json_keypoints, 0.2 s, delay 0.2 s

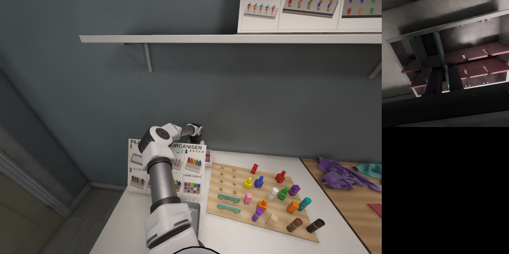R 868 42 46, 0 0 -100, -2 -100 0, 12. Base. Camera 257 9 711, 82 8 -57, 10 -99 0
{"arm": {"points": [868.1, 41.8, 166.1, 868.5, 58.0, 46.2, 867.8, 26.0, 46.1]}, "base": [0.0, 0.0, 0.000]}

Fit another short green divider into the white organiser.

{"arm": {"points": [868.0, 41.8, 166.6, 868.5, 62.0, 46.6, 867.7, 21.9, 46.5]}, "base": [0.0, -0.2, 0.000]}
